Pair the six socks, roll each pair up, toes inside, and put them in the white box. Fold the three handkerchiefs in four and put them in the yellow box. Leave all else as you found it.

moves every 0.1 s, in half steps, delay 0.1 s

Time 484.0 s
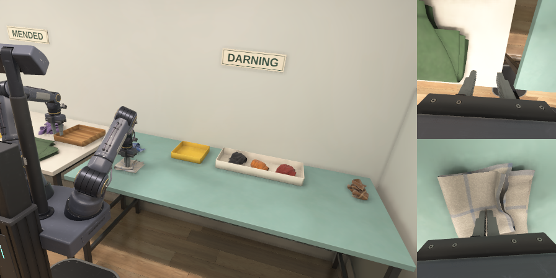C523 R387717614499600500596501472003e406613552 L279675627500600500596500471040e268591553

R515502488
R514502485
R512502489
hold
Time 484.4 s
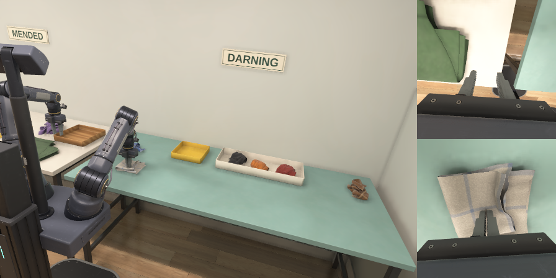C523 R390717612499600500596501472003e408612551 L279675627500600500596500471040e268591553

hold
hold
R498492503500506500500
R496486509499512497500
R496486517499516497500
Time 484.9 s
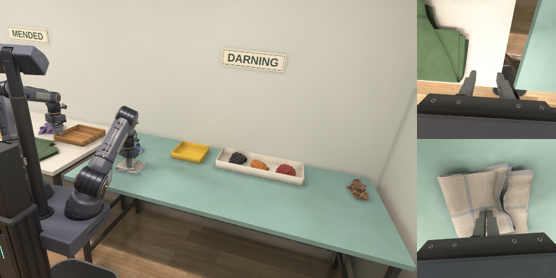C523 R390717612499600500596501470003e408612551 L279675627500600500596500471040e268591553

R500490522499518497500
R507494522500518500500
R510498521500516500500
R513498520500514500500
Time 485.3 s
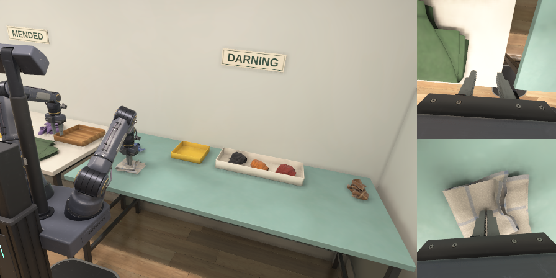C523 R390715616500600499591499459003e405613552 L279675627500600500596500471040e268591553

R513498520500512500500
R508498513
hold
hold
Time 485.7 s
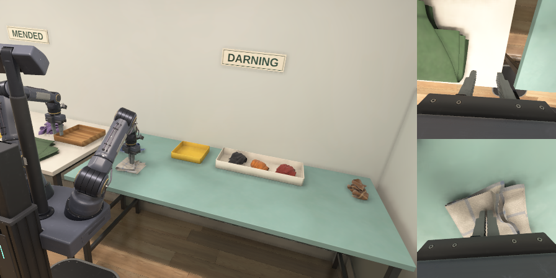C523 R393715620500600499588499452003e405616555 L279675627500600500596500471040e268591553

hold
R512500496503502499540
R522500493503504499500
R527498491502504501500
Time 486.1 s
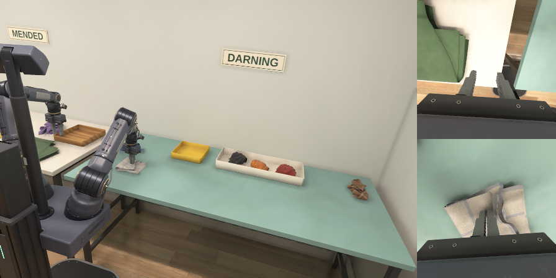C523 R394715620501600500587499451003e405615554 L279675627500600500596500471040e268591553

R526498493502504501500
R525500490500504500500
R524500489500504500500
R525500488
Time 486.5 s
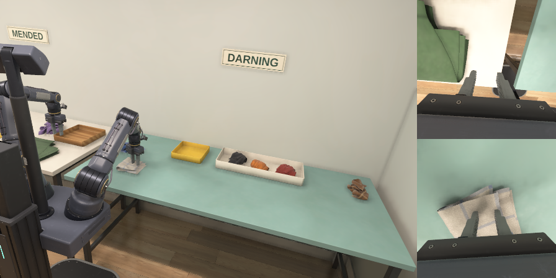C523 R399715619500600500586500449039e408614553 L279675627500600500596500471040e268591553

R527502489
R525502488
R522504488
R514502493
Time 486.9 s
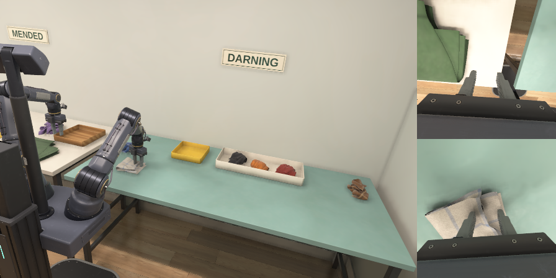C523 R404716617500600500585500448043e411614551 L279675627500600500596500471040e268591553

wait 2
R499498497
hold
R499500497
R499502497
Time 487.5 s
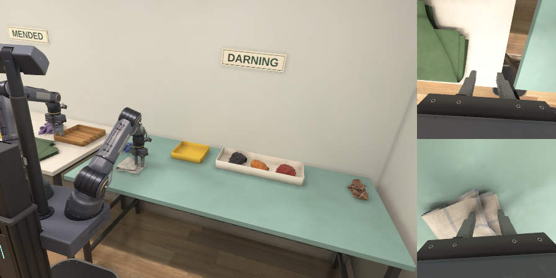C523 R406716616500600500585500448043e412614551 L279675627500600500596500471040e268591553

R501504498
R501506498
R501506498
R499504497500502500500
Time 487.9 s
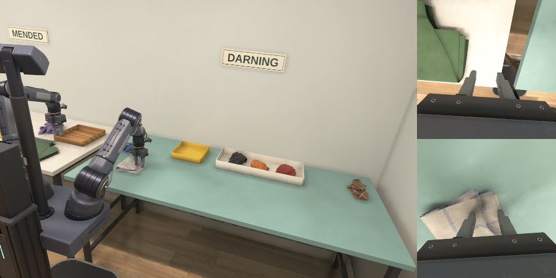C523 R406717616500600500585500448043e412614551 L279675627500600500596500471040e268591553

R499504497
hold
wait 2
R501504498501498503500
hold
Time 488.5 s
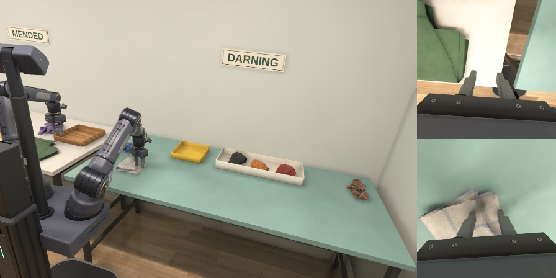C523 R405717616500600501585500447043e412614551 L279675627500600500596500471040e268591553

R499504497501500503500
hold
hold
R501504498500500500497
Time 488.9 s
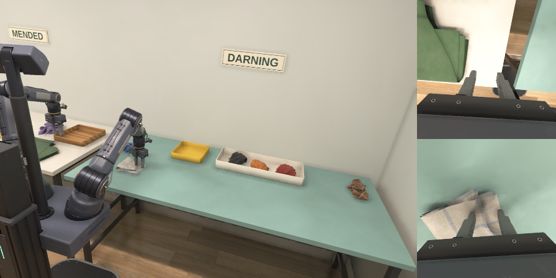C523 R405717616498600501585502448043e413614551 L279675627500600500596500471040e268591553

R502504497500500500508
R503504495
R506504494502500501497
hold
R506504494
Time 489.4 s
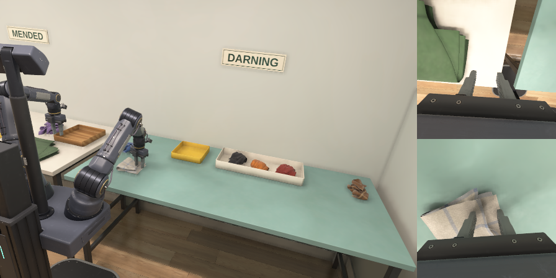C523 R406717616498600501585502448041e413614550 L279675627500600500596500471040e268591553

R504504493500500500497
R506504494
R506504494500500500497
R506504494
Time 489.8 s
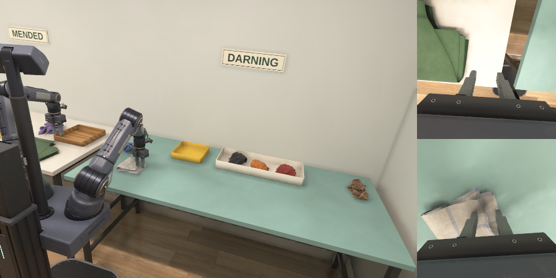C523 R407717616498600502585502448035e413614550 L279675627500600500596500471040e268591553

R506504494500500500497
R506504494
R506504494499500502497
R506504494
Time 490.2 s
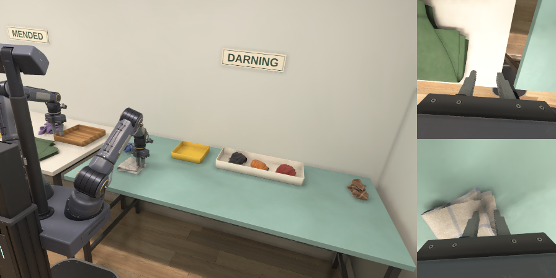C523 R407717615498600502585502448029e414614550 L279675627500600500596500471040e268591553

R504504493500500500497
hold
R501504496498500499497
hold
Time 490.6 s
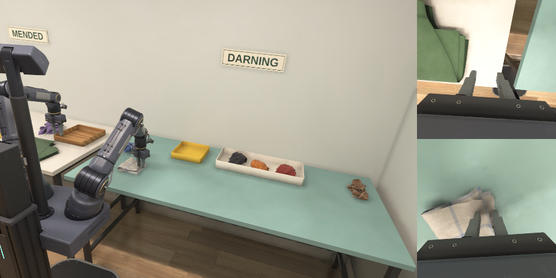C523 R408717615498600502585503448023e414614549 L279675627500600500596500471040e268591553

R501504496500500500497
hold
hold
hold
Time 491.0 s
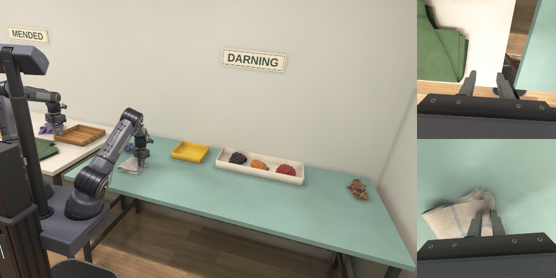C523 R408717615498600502585502448018e414614549 L279675627500600500596500471040e268591553

R501484498500500500533
R499468497
R498458499500498500500
R494458498498496499500
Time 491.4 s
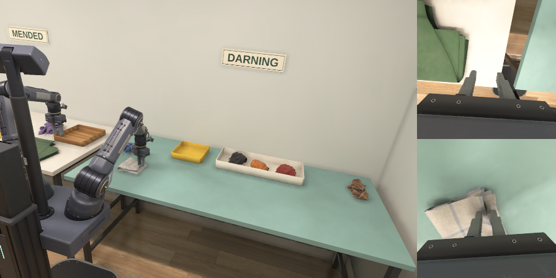C523 R408713615498600502585502448017e414612548 L279675627500600500596500471040e268591553

R484464499498494499500
R472470499498492499500
R464476500498492499500
R458480501498492499500
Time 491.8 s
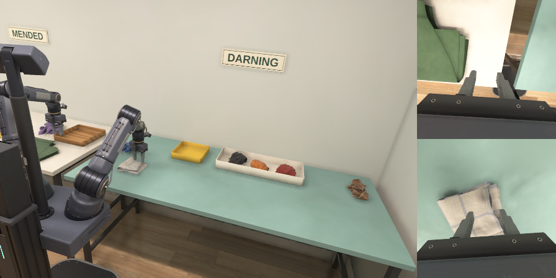C523 R404707615499600500588501452051e412609546 L279675627500600500596500471040e268591553

R458484501499494497500
R458486501501492498500
R458490501500492500500
R458492501500492500500
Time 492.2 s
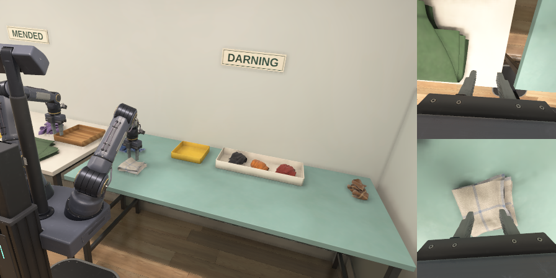C523 R395703615500600500590500457051e408608547 L279675627500600500596500471040e268591553

R458494501500494500500
R458494501500494500500
R458496501500494500500
R458496501500494500500
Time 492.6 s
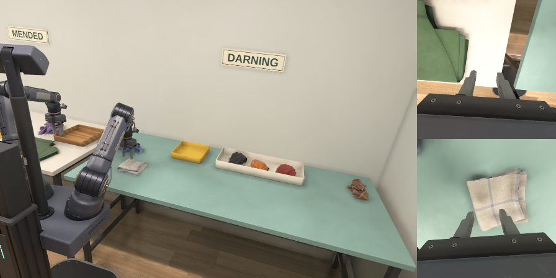C523 R386702616500600500592500461051e404608548 L279675627500600500596500471040e268591553

R474498500
R491498499
hold
hold
R499512497502494501487
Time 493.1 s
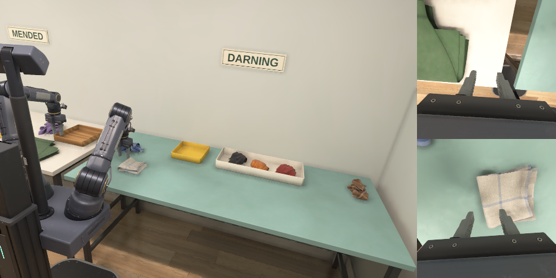C523 R382702617500600500593500463051e401608549 L279675627500600500596500471040e268591553

R499526497502490501500
R501534496499490502500
R499532497500490500500
R499532497500492500500
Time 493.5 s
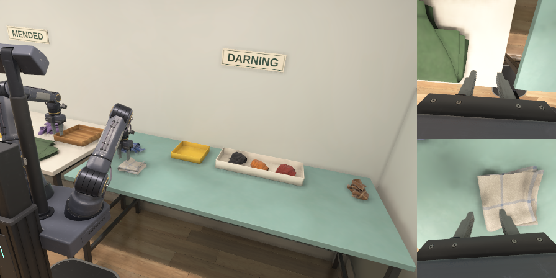C523 R382707616500600500595500468044e402610551 L279675627500600500596500471040e268591553

R499532497502494501500
R502532497
R501530498
R501518498
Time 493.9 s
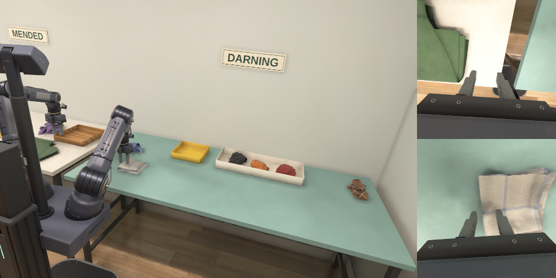C523 R382714616499600500596501472038e402612553 L279675627500600500596500471040e268591553

hold
hold
hold
R499500497
R499502497
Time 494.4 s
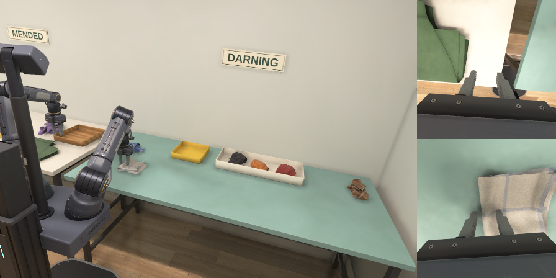C523 R382716616499600500596501472038e402613554 L279675627500600500596500471040e268591553

R501504498
R501504498
R501504498
R501504498
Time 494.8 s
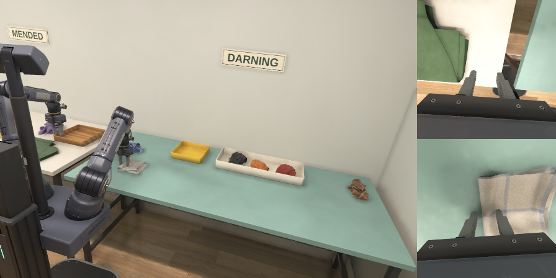C523 R382717616499600500596501472038e402614554 L279675627500600500596500471040e268591553

R501504498
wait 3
R502504497500500500497
hold
R505502496
hold
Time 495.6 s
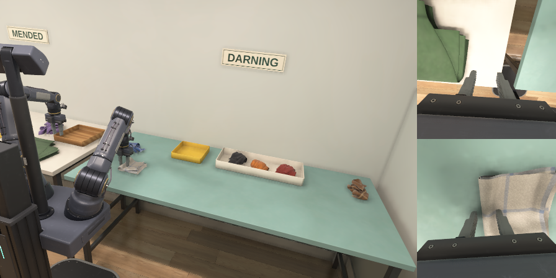C523 R382717616500600500596500472037e401614554 L279675627500600500596500471040e268591553

R508502495
R505502496500500500497
R507502497
R505502496500500500497
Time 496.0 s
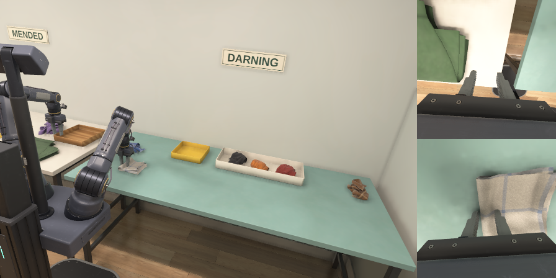C523 R383717616500600500596500472031e402614554 L279675627500600500596500471040e268591553

R508502495
R505502496499500502497
R507502497
R505502496502500501497
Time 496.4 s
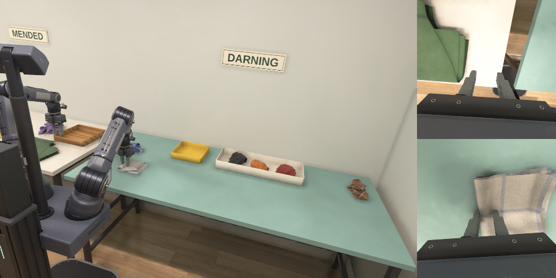C523 R383717616500600500596500472025e402614554 L279675627500600500596500471040e268591553

R505504496
R505502496500500500497
R505502496
R505504496500500500497
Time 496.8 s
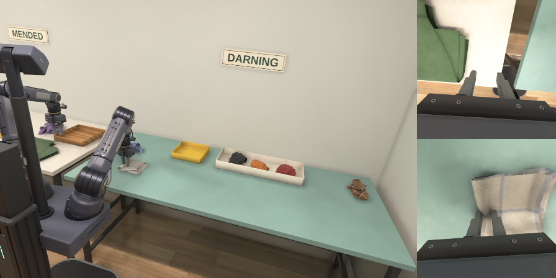C523 R384717616500600500596500472019e403614554 L279675627500600500596500471040e268591553

R505504496
R505502496500500500497
R508502495
R508504495500500500497
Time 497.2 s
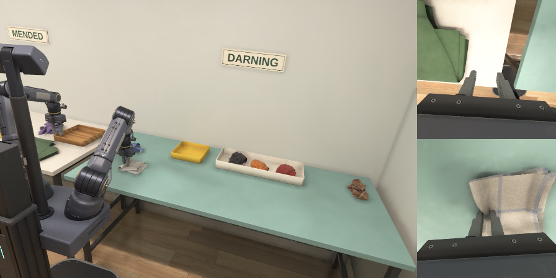C523 R385717615500600500596500472014e403613553 L279675627500600500596500471040e268591553

hold
R505502496500500500497
R505504496
R505504496500500500497
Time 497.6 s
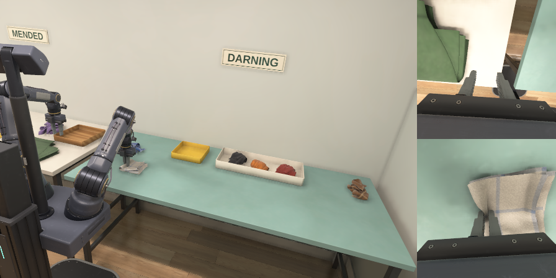C523 R386717615500600500596500472008e404613553 L279675627500600500596500471040e268591553

hold
hold
hold
R502502497
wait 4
R502486497498500496500
R503474495497500493500
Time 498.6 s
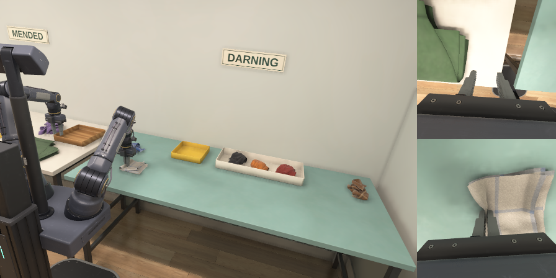C523 R386717615500600500596500472004e404613553 L279675627500600500596500471040e268591553

R505466496497500491500
R506466494497500491500
R508466495497500486500
R510466495495500482500
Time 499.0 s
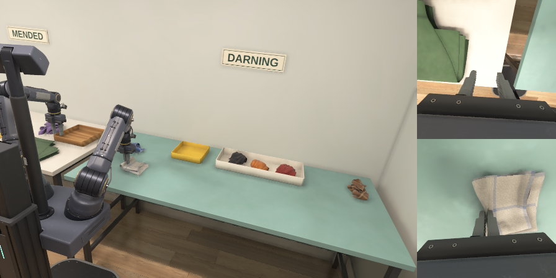C523 R387711615506600498596494472004e401611552 L279675627500600500596500471040e268591553

R513466494495500482500
R515466495495500482500
R518468495494500484500
R518470495495500485500
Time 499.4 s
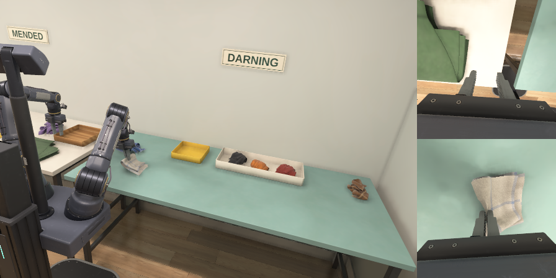C523 R389705614518598495594482472004e396608551 L279675627500600500596500471040e268591553

R512480496497500491500
hold
hold
hold
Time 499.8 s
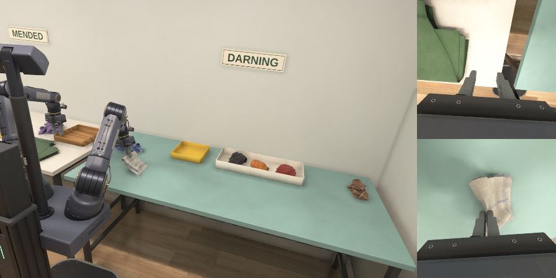C523 R392701614525597492593474473004e394608550 L279675627500600500596500471040e268591553

hold
R506480499499492490500 L510496499
R510462499498486482500 L519492500
R512452500497482479500 L523490501
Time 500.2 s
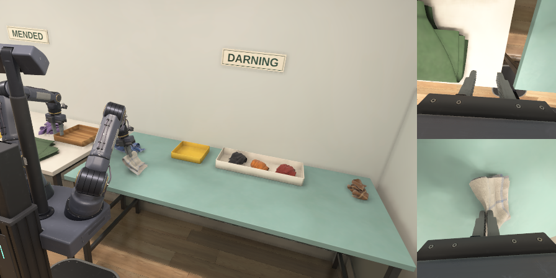C523 R392698614529595492592470476004e394608550 L280675627500600500596500471040e268591553

R516456501497482479500 L523492501
R518458502497482479500 L528492501
R519462503497482479500 L528492501
R519468503499482480500 L527490503
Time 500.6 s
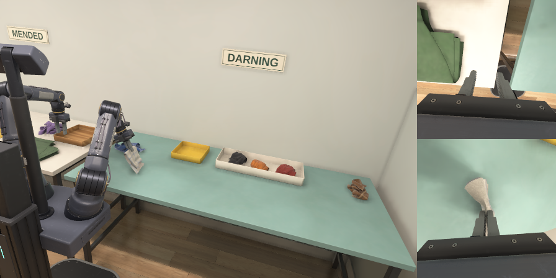C523 R395690615543590495589456488004e389605548 L285674628500600500596500471040e270591554

R516474505499478483500 L525490502
R517480507502476487500 L525490502
R518480509503474488500 L525492502
R520480510504474491500 L527492503
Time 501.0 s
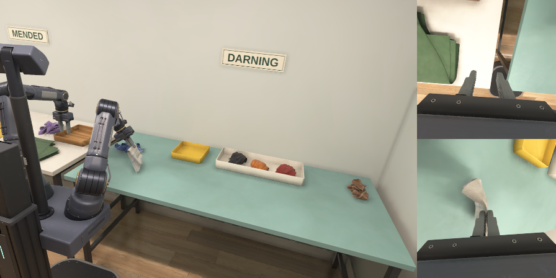C523 R399685616554584503584446502004e387603546 L290672629500600500596500471040e272591555

R520482513502474489500 L529492503
R525484514502476489500 L529490503
R523484515502474489500 L528490504
R525484516504474491500 L528492504
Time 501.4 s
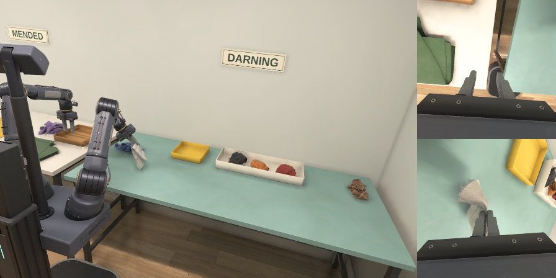C523 R403681619558580515578440516004e388600543 L296670630500600500596500472040e274592557

R525484516504474491500 L531492504
R525486516504474491500 L530490505
R524486518502474489500 L530490505
R524488518502474489500 L528492504
